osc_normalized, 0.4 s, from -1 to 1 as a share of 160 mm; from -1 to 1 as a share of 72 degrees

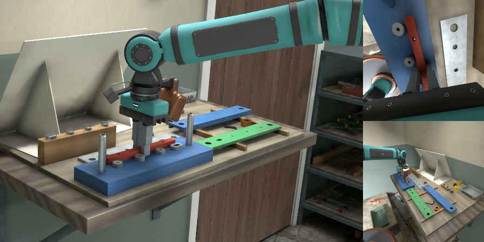R 392 482 55, 0 1 -100, 91 41 0, 16. Base. Camera -734 896 493, 87 -39 -29, -39 -92 7

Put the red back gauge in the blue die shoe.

[0.000, 0.001, -0.009, 0.000, 0.000, 0.000, 0.44, 0.000, 0.000, 0.000]
